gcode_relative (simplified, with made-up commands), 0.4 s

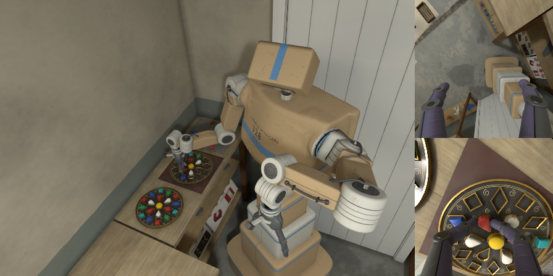R 311 -459 789, 0 0 -100, -51 -86 0, 23, tips 0 -20 146, 0 19 147. L 313 264 1110, 0 0 -100, 0 -100 0, 126, tips 0 75 146, 0 -74 147. Base. Camera 662 647 2001, -33 -68 -66, -84 52 -12

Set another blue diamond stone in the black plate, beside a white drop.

T1 G91 G1 X-0.1 Y0.3 Z6.4 A0.0 B0.0 C0.0 S27.0
T1 M100 (thumb) 0.0 -1.0 0.1
T1 M100 (index) 0.0 1.0 0.0
